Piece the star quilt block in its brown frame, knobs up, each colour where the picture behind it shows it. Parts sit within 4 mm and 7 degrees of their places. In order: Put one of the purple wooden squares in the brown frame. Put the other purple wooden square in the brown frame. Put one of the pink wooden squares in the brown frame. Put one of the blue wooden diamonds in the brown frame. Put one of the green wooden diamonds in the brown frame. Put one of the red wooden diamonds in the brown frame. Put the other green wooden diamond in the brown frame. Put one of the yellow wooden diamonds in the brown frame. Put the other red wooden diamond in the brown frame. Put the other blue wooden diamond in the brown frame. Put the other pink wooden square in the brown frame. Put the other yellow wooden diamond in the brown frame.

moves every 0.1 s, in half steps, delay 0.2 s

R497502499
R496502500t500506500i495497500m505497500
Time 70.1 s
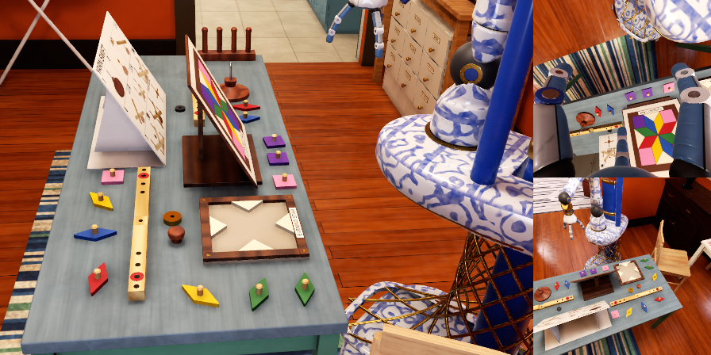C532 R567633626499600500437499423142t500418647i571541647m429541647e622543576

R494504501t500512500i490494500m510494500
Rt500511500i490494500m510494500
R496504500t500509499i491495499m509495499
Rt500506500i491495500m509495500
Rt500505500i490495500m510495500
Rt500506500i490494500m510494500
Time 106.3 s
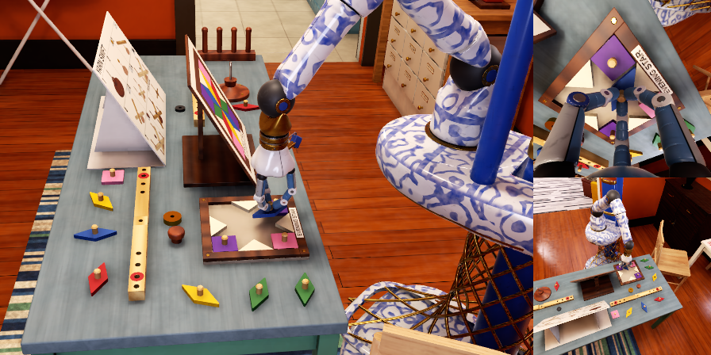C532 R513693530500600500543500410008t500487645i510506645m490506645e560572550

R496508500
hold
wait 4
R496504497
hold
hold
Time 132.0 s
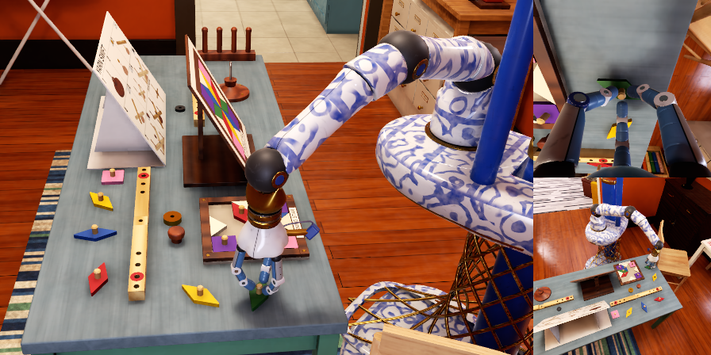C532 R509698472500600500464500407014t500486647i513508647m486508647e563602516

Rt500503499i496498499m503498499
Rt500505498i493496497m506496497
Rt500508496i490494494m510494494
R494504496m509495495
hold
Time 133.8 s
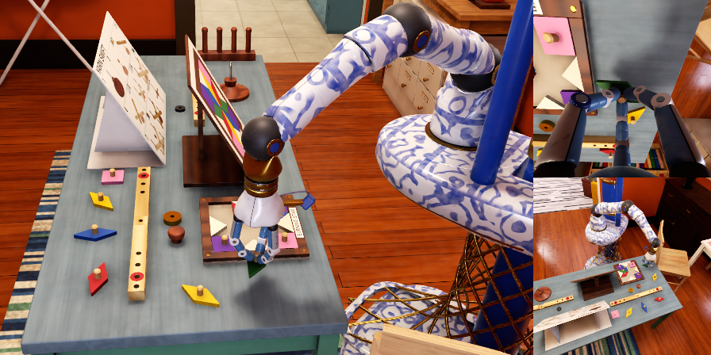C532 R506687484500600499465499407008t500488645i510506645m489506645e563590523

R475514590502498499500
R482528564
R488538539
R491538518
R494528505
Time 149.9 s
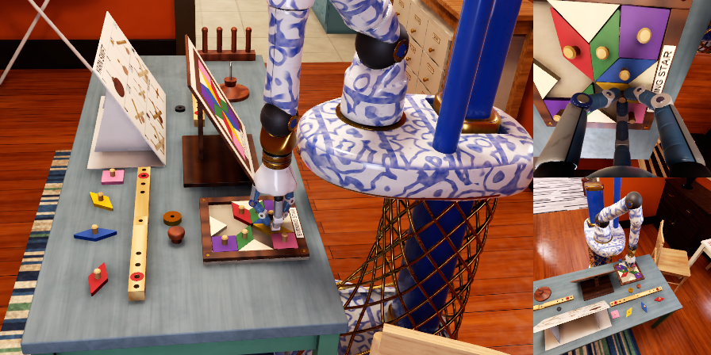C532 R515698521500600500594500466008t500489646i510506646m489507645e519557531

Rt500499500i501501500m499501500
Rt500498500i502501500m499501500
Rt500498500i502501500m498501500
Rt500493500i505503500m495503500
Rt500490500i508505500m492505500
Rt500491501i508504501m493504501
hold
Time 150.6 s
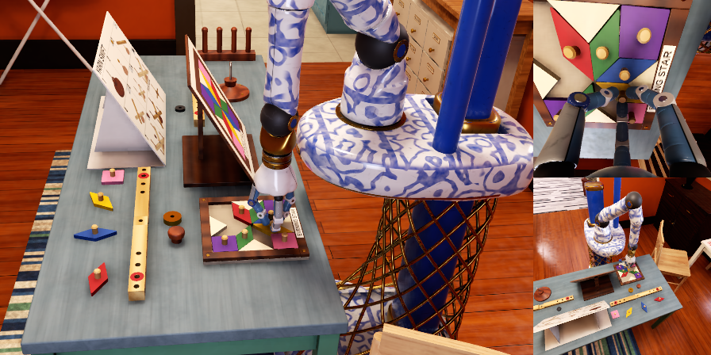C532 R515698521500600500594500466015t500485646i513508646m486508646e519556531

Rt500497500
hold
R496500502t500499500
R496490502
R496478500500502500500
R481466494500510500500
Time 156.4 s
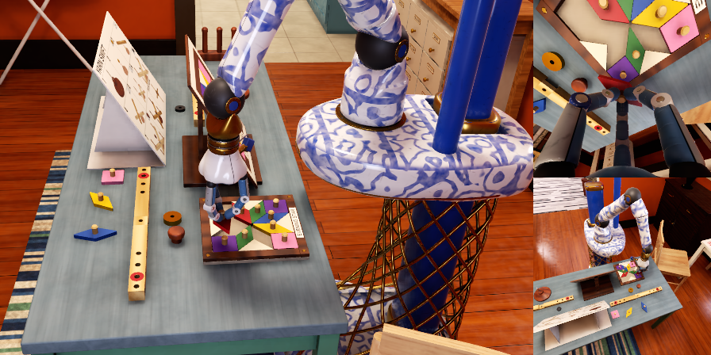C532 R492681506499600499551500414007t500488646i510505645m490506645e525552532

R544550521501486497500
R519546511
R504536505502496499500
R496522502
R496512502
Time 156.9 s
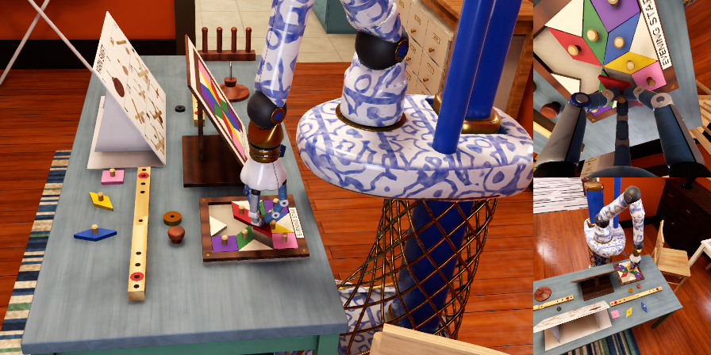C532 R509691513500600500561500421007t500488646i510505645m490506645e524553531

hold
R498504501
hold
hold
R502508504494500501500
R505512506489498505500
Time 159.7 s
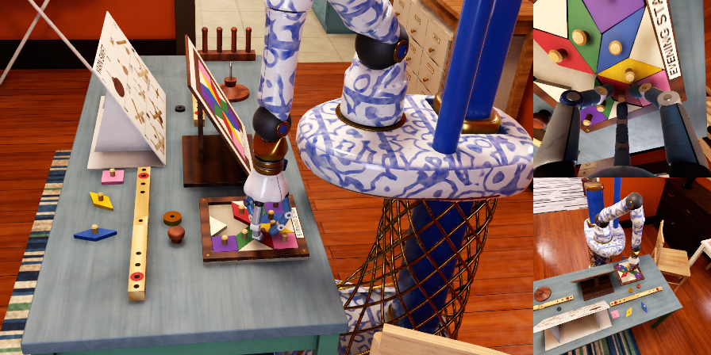C532 R510698514497600496563498422024t500478646i517510646m483510645e519558530

Ri501501500
R498496501
R498486501
R490474503499504498500
R474464502499508498500
R450464502499510498500
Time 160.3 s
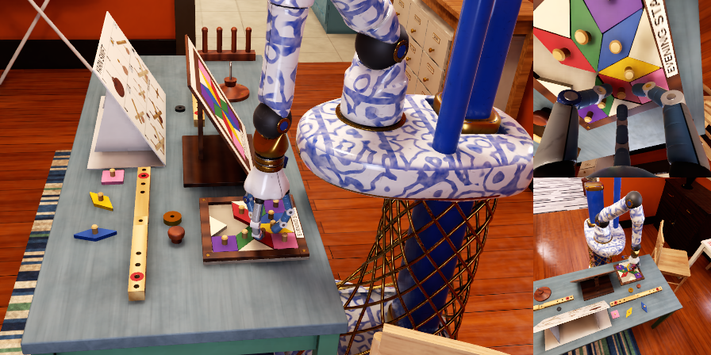C532 R510696514497600496562498422032t500476646i521513646m479512646e520556530

R422472500502514499500e513484509
R397484499502516499500e498500501
R384496499501518497500e483514497
R377502503502520499500e474524497
R372504503502520499500e469528495
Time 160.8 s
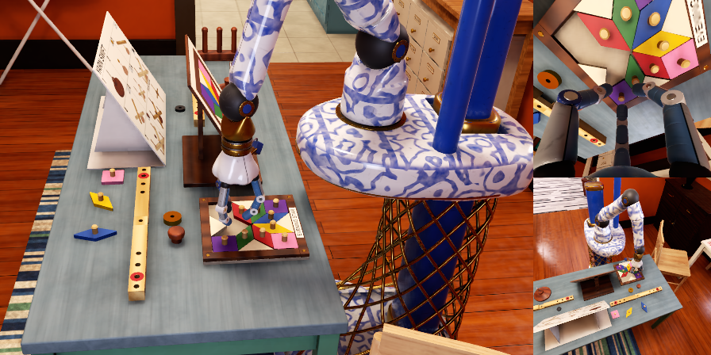C532 R491688513498600496553498415032t500476646i521513646m479512646e519553536

R374504502502520499500
R376506501502520499500
R374506502501520502500
R372506503501520502500
R377506500501518502500
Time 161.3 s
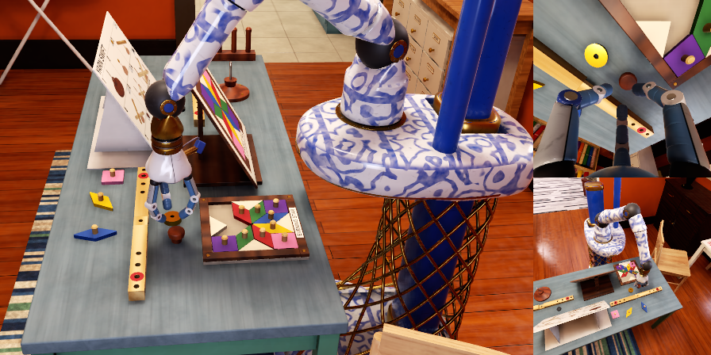C532 R458688513500600498535498406032t500476646i521513646m479512646e506565535

R382510500501518502500
R395516500501516502500
R413522500501514502500
R437524499499510503500
R461524497499506503500
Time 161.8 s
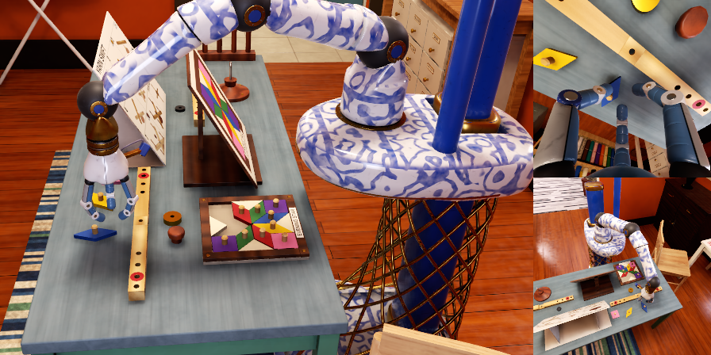C532 R428690514501600500520500402032t500476646i521513646m479512646e493587536

R477520498499504503500
R486514498
hold
R493506499
hold
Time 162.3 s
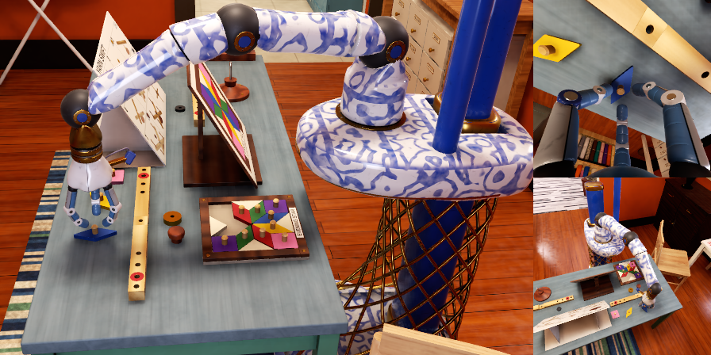C532 R422694513500600500515500401032t500476646i521513646m479512646e489600537

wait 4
R493504499
hold
R493504499
hold
hold
R488516499t500505500i496497500m505497500
R487526500t500510500i491495500m509495500
R488530499t500511500i490494500m509495500
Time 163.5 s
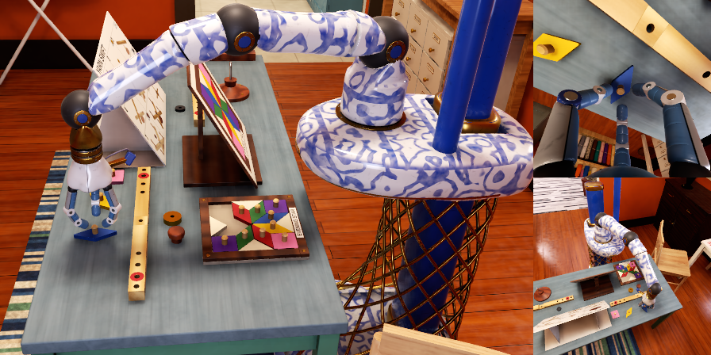C532 R422694513499600500515500401032t500476646i521513646m479512646e489600537

R490524498t500502500i497498499m503498499
R493518499t500505498i493496497m508495496
Rt500502500i498499500m502499500
Rt500503499i497498499m503498499
R493504499t500505498i493496497m506497497
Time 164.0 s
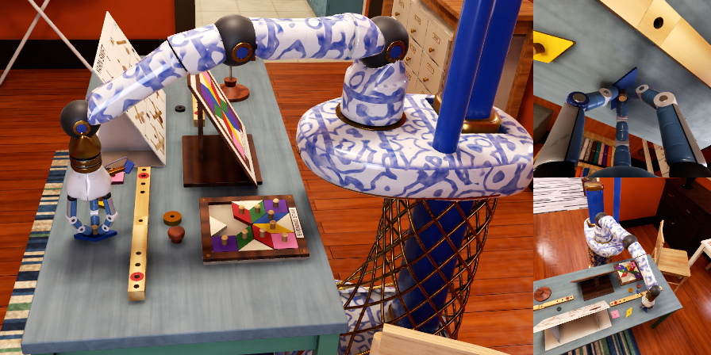C532 R421699513500600500515500401013t500485646i513507646m488507646e488605538

Rt500508496i490494494m510494494
Rt500507497
R493502499
R493490499
R496474500i492495496m509496496
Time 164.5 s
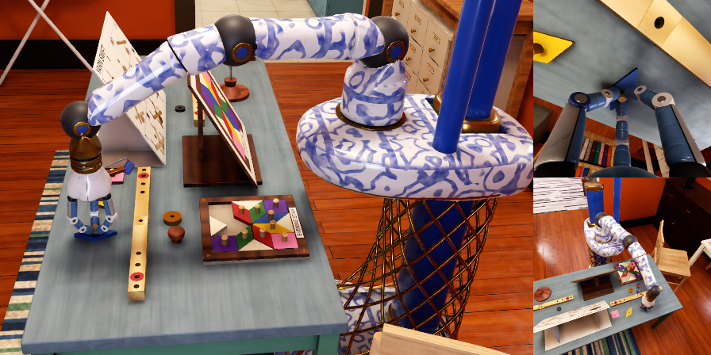C532 R421700513499600500515500401008t500488645i511506645m490505645e488605538

R505458502499496498500e522424485
R519446502501492497500e532404484
R542446504502492499500
R564456504500490500500
R588468506499488498500
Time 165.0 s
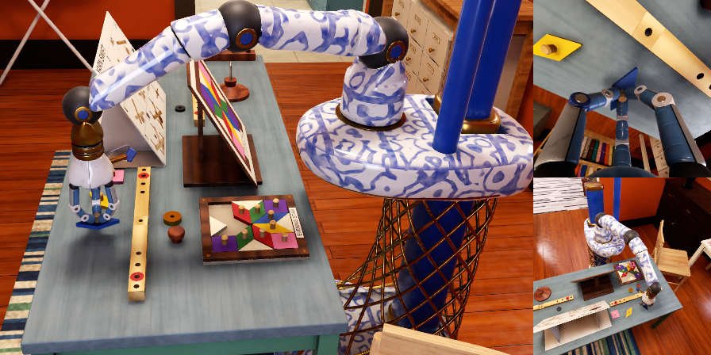C532 R423690514500600500518500402008t500488646i511506645m490506645e490595536

R604482507501486497500
R614490509501486497500
R620494508501486497500
R617496507501486497500
R615498508501484497500
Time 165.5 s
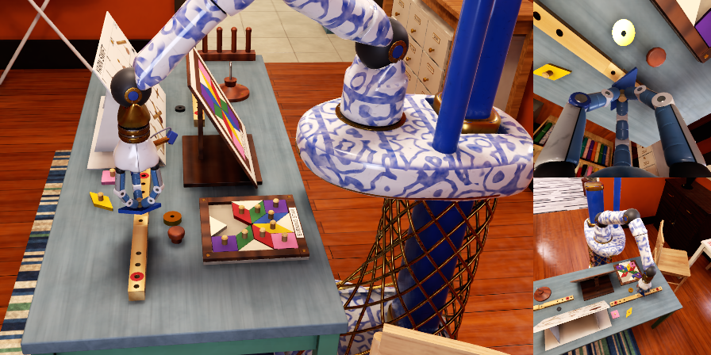C532 R448682515499600499529500404008t500488646i511506645m491506645e503569536

R615502508501484497500e571438499
R613508507501486497500e568448493
R595520507501488497500
R576532505501490497500
R549544505501492497500
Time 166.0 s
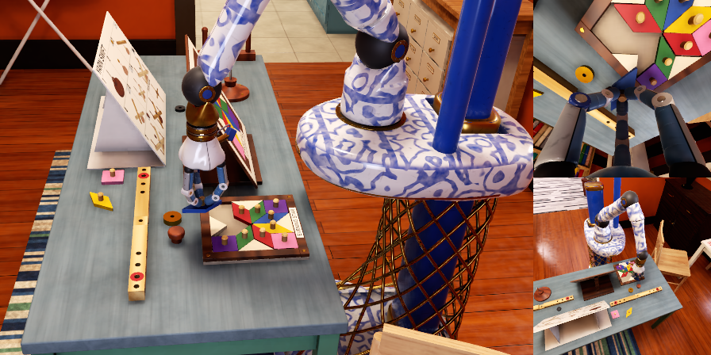C532 R480682517499600500542500409008t500488646i511506645m491506645e518553537

R526550503501492497500i491496495m508495495
R508542503
R501530502
R498518501
R498510501
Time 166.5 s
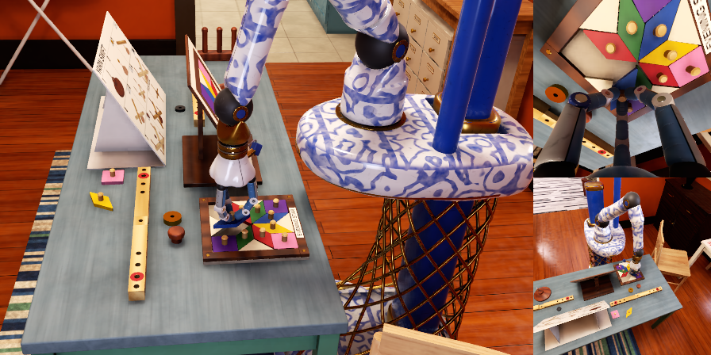C532 R493692518500600500548500412008t500488646i511506645m490505645e517556534

R496506502
R496504502
hold
hold
hold
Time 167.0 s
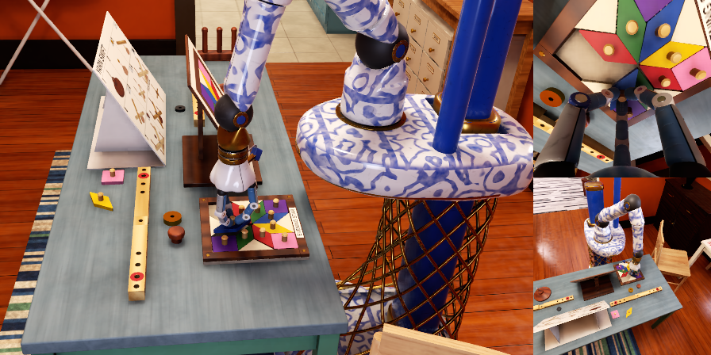C532 R493694518500600500548500412008t500488646i511506645m490505645e515558533

hold
hold
R498502501
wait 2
R496506502500496500500
R496510502500494500500
R498514501
R498514501
R496514500500502500500
R495514498500504500500
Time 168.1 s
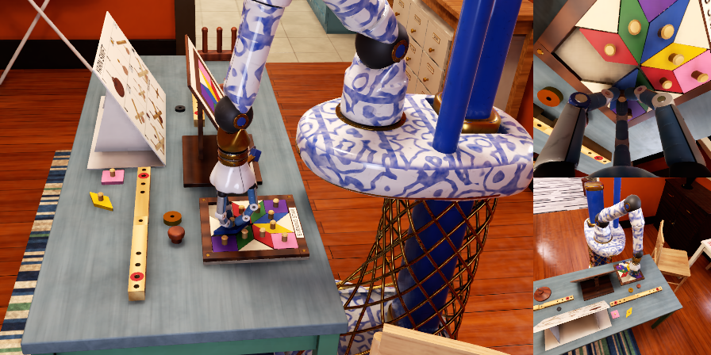C532 R493696518500600500550500414008t500488646i511506645m490505645e514559533

R495510498
R497508499
hold
hold
hold
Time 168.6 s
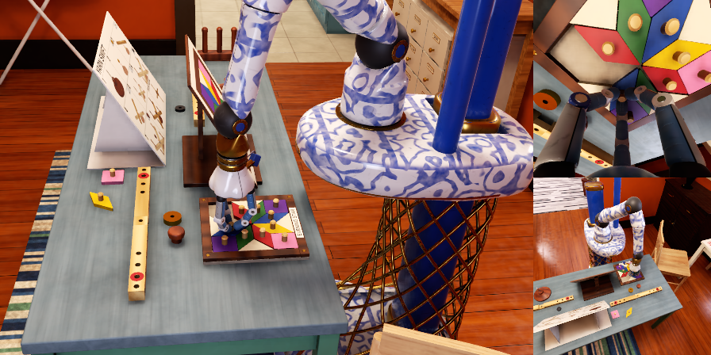C532 R492698518500600500549500413008t500488646i511506645m490505645e513561532

R496502502t500503499i496498498m504498498
Rt500501500i499500500m501500500
Rt500499500i501500500m499500500
Rt500498500i501501500m499501500
Rt500498499i502501499m498501499
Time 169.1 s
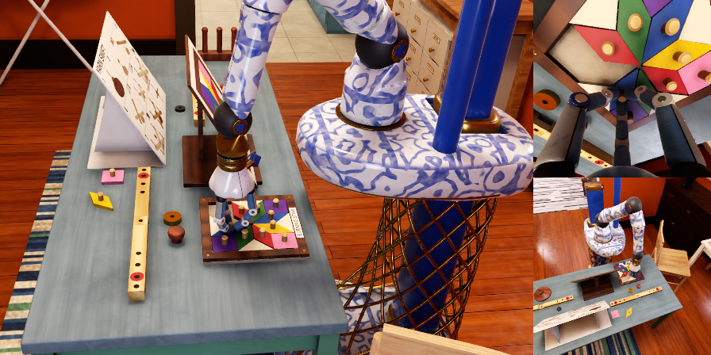C532 R492698518500600500549500413009t500487646i511507646m490506646e513561532

Rt500497500i502501500m498501500
Rt500491500i508505500m492505500
Ri508504501m491505501
hold
Rt500497501i503502501m496503501
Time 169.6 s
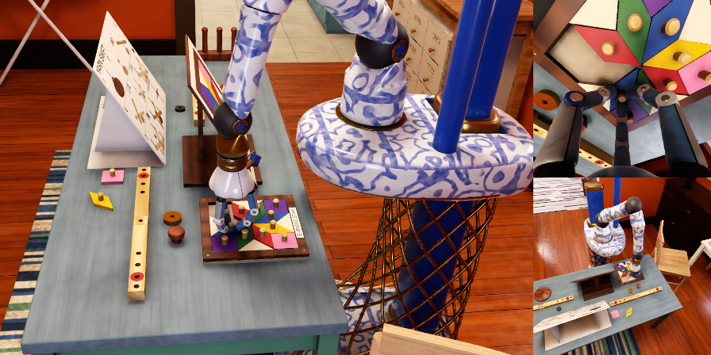C532 R492698518500600500549500413021t500480646i516509645m485508645e513561532

R498496501i502501501
R498486501
R491472504499506498500
R476458510500514500500m499500500
R453460518500524500500
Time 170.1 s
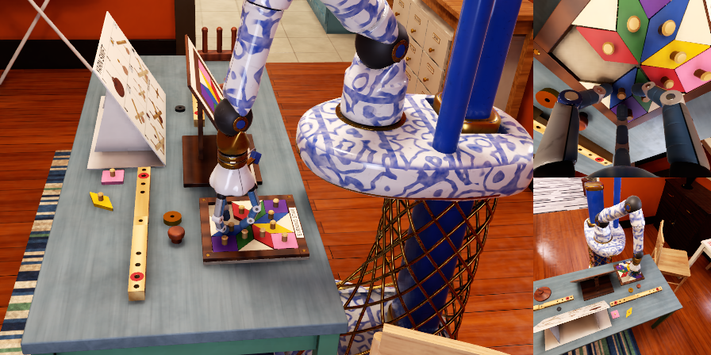C532 R493697518500600500549500413032t500475647i521512647m479512646e514560532

R426472530500532500500
R402486541500536500500e488500517
R390498552500540500500e477512516
R389504559500542500500e470520517
R388506566500542500500
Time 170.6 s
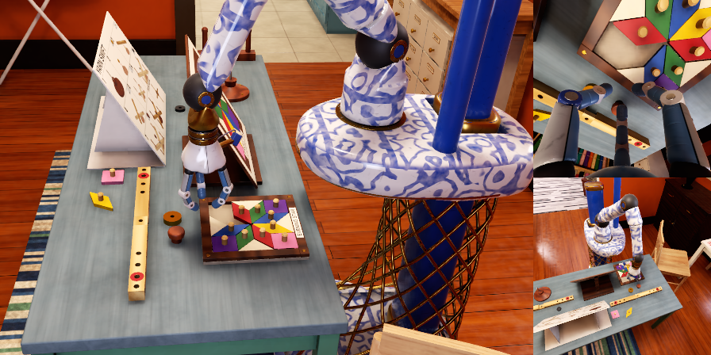C532 R475687525500600500524500403033t500475647i521512647m479512646e513557538

R390504572501542502500
R397504575501542502500
R400506578501542502500
R399506581504542503500
R402506577505542502500
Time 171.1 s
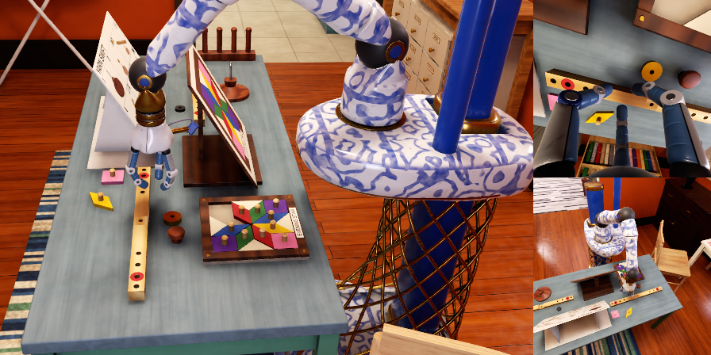C532 R446688543501600500484500401033t500475647i521512647m478512646e500568545

R404510576507540501500
R414516571505536502500
R431522558504530505500
R451522542502522504500
R468522527499514503500
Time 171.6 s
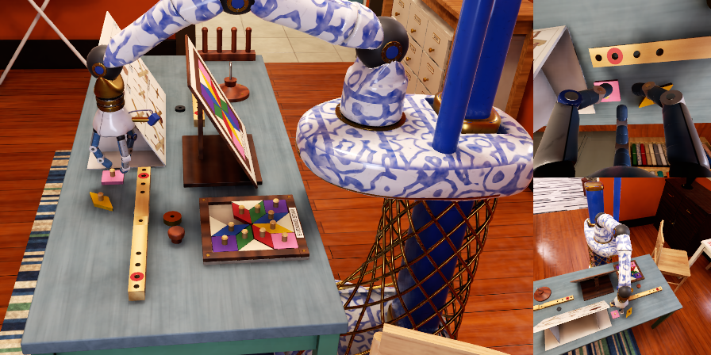C532 R423690563502600504450505414033t500475647i521512647m478512646e488585553

R481520516499508503500
R488514508501504502500
R491508504
hold
hold
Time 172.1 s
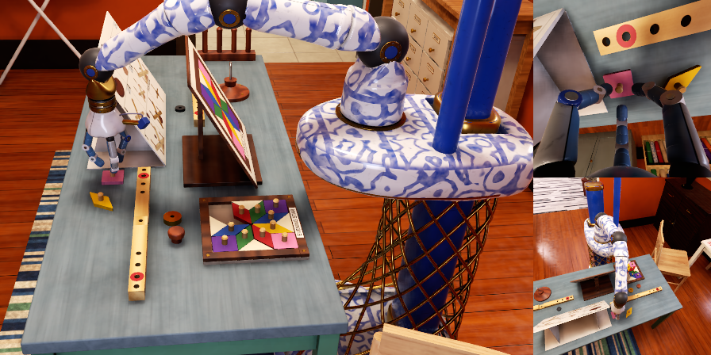C532 R418693568501600505441505419033t500475647i521512647m478512646e484594557

hold
hold
hold
R494504501
R494506501
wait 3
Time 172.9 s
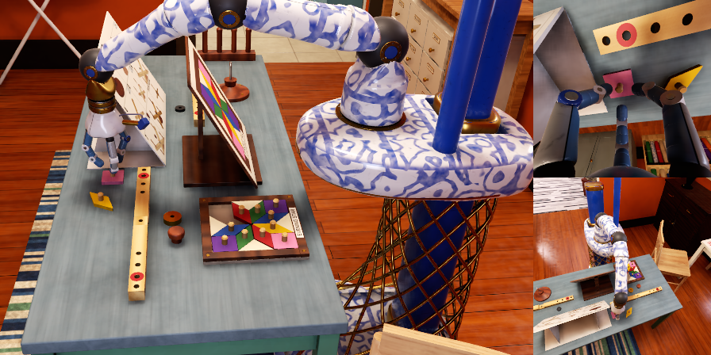C532 R418694568501600505441504419033t500475647i521512647m478512646e484594557

R495516507t500506500i495497500m504498500
R496528511t500512500i490495500m509495500
R495530509i490494500m510495500
R495526503t500506500i495497500m504498500
R494518501t500503500i496498500m504498500
Rt500504498i496498498m503498498
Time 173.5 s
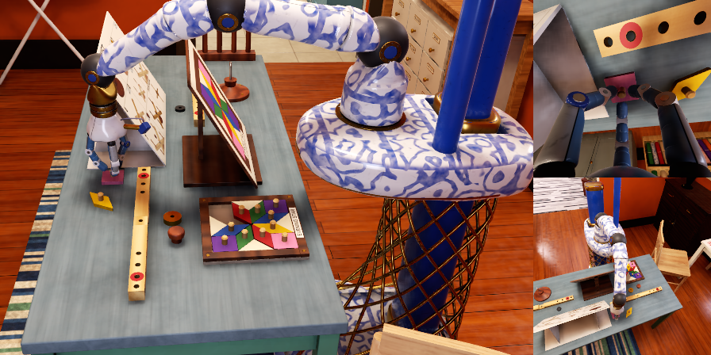C532 R418698569501600505441505419016t500485647i514508647m485509647e483597558

R494506501t500507496i491495495m508495496
Rt500508496m509495495
Ri492495495
Ri492495495m509495495
R495502503i491495495
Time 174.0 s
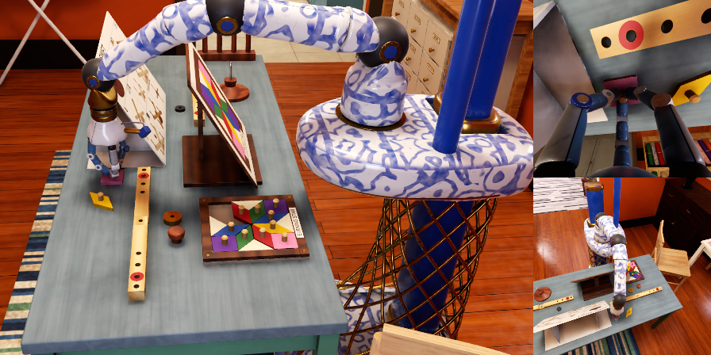C532 R418700569501600505441504419008t500489646i510506646m488507646e483598558

R496490497t500507497e513460480
R502476490m509495495
R515460477
R534452465
R561454452498500501500
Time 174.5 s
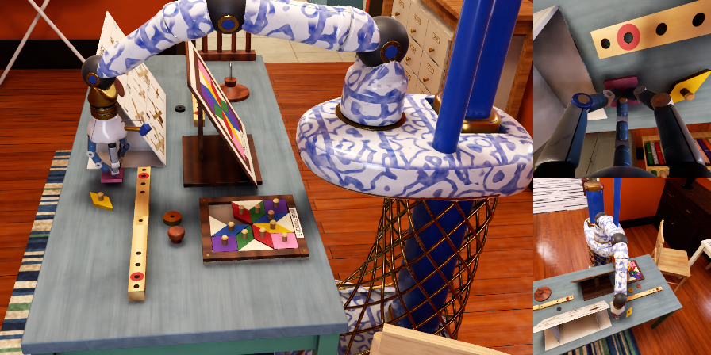C532 R419697568501600505441504419007t500489646i510506646m488507645e484595556

R581464443496498500500
R594476438493498499500
R602486439493498499500
R607492441
R612496443
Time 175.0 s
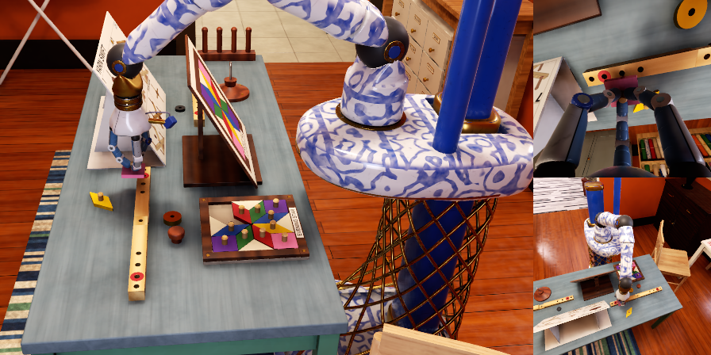C532 R437686555499600502442501418007t500490646i510506646m489507645e495573548

R612498452e576434469
R612500461500498496500e575440476
R613506471e567448487
R603516483e553458494
R575534490499498498500e527480496
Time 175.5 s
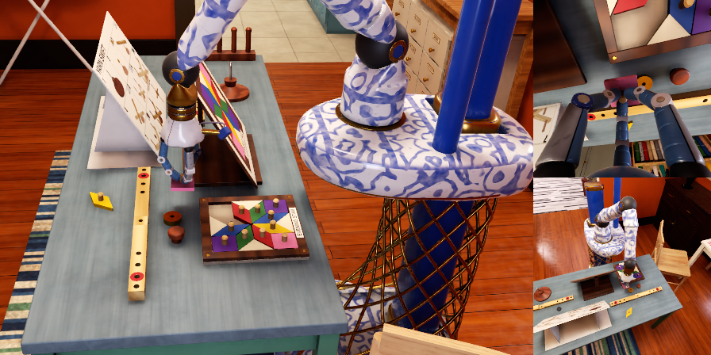C532 R468684541499600500443500418007t500490646i510506646m489507645e511557541

R545546496
R520542499
R504530500
R498520501
R496512502
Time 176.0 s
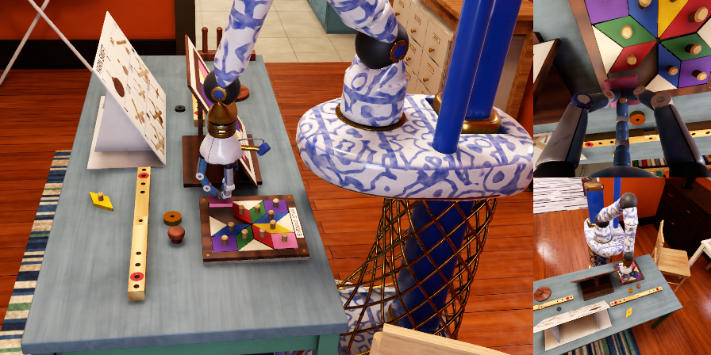C532 R486692538500600500444500417007t500490646i510506646m489507645e513556540

R496508502
hold
hold
hold
hold
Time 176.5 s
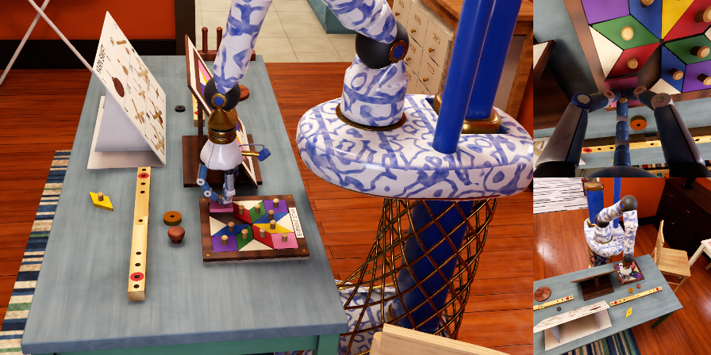C532 R486694538500600500444500417007t500490646i510506646m489507645e511558540

hold
R498500501
hold
R498502501
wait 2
R496506497
R497508495500498500500
R498510496
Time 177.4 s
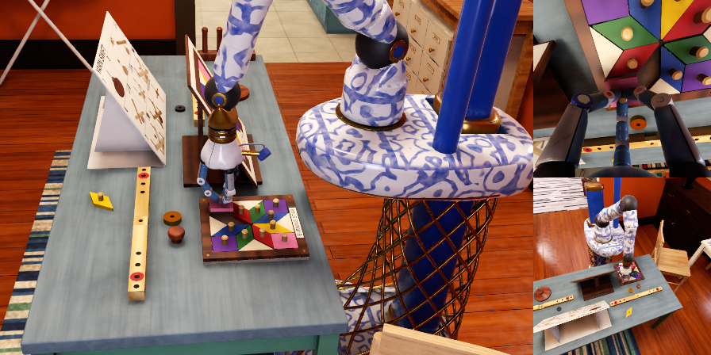C532 R486694538500600500444500417007t500490646i510506646m489507645e511557540

R497510499
R496510502
R496512502
R496514502
R497514504
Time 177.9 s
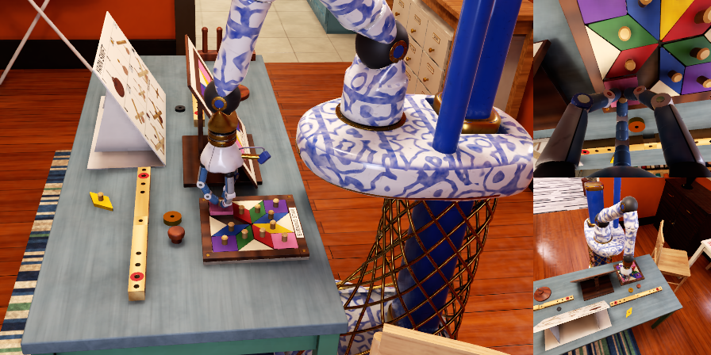C532 R486696537500600500445500417007t500490646i510506646m489507645e510559539

R497510504
Rt500507496i492495496m510495495
R498504501
hold
hold
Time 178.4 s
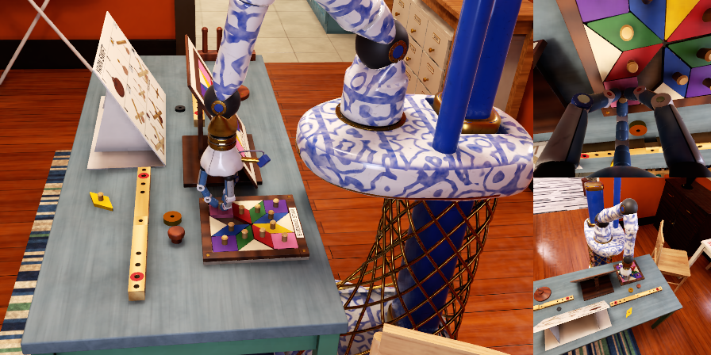C532 R486698537500600500445500417007t500490646i510506646m489507645e509560540

hold
Rt500503499i495497498m505497498
Rt500500501i499500500m501500500
Rt500499500i501500500m499500500
Rt500499500i501501500m499501500
Rt500498499i502501499m498501499
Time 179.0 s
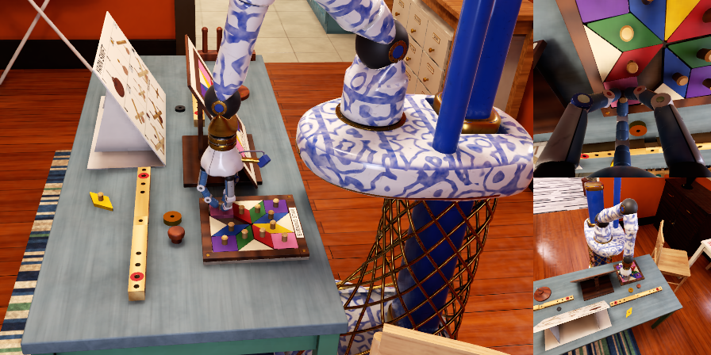C532 R486698537500600500445500417009t500489646i511506646m488507646e509560540

Rt500497499i502502499m498501499
Rt500490500i508504500m492504500
Rt500489501i509505501m492504501
Rm494503501
hold
Rt500498500
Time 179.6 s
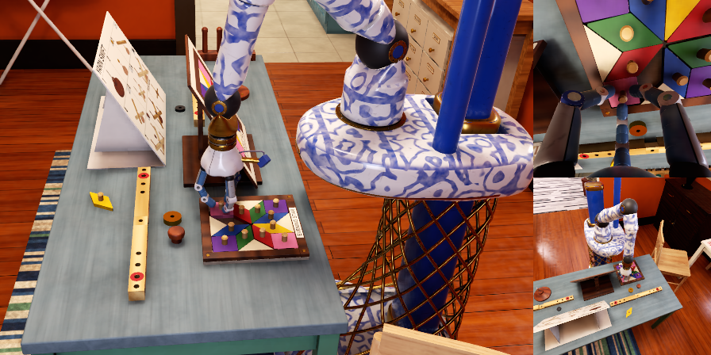C532 R486698537500600500445500417028t500478646i519511646m480511646e509560540

hold
R496498502
R496488502
R491474500
R480462501
R457464503
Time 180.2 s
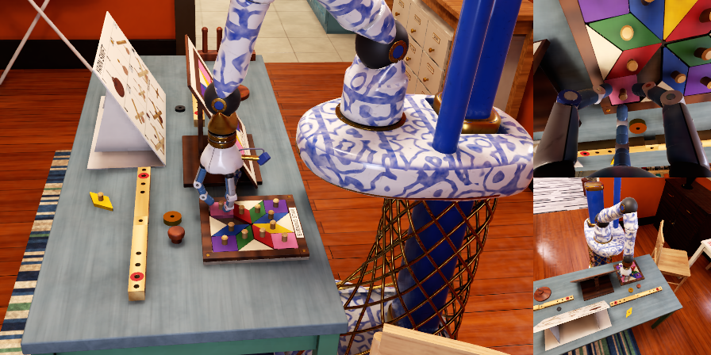C532 R486696538500600500445500417033t500475647i521512647m479512646e510559540

R428472508
R407484510
R392494511e482520495
R381500512e473530495
R378504511e469536500
